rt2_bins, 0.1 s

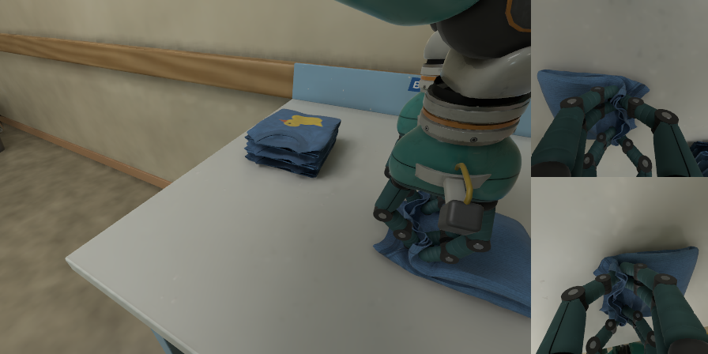R 501 -127 830, -14 -11 -98, -25 -96 14, 0, tips 0 -7 143, 12 9 146, -12 9 146. L 416 -105 831, 8 -14 -99, 25 96 -12, 0, tips 0 7 142, 12 -9 145, -12 -9 145. Base. Head 14 35. Camera 193 22 1054, 79 20 -58, 25 -97 0

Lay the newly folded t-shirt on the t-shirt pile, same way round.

0 128 129 128 128 128 128 226 128 129 128 128 127 129 128 127 129 128 129 128 128 128 128 220 128 130 128 128 127 128 128 127 128 128 128 128 128 128
